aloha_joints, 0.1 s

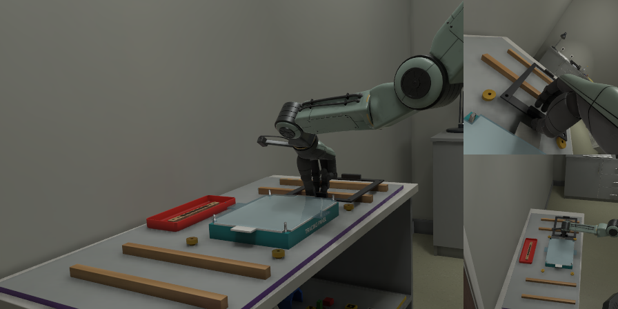R joints 34 36 47 -46 -76 86, 545 -498 53, -6 -14 -99, -35 -92 15, 26, tips 19 34 149, 30 78 150, 8 79 150, -13 48 80. Torso joints 709. Base. Camera 451 880 370, 22 -96 -15, -97 -22 -6
[0.590, 0.631, 0.829, -0.811, -1.330, 1.494, 0.22, 0.019, 0.034, 0.149, 0.030, 0.078, 0.150, 0.008, 0.079, 0.150, -0.013, 0.048, 0.080, 0.709, 0.000, 0.000, 0.000]

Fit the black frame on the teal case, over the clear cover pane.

[0.589, 0.628, 0.834, -0.810, -1.332, 1.493, 0.22, 0.020, 0.035, 0.149, 0.030, 0.077, 0.150, 0.008, 0.078, 0.150, -0.013, 0.048, 0.080, 0.709, 0.000, 0.000, 0.000]
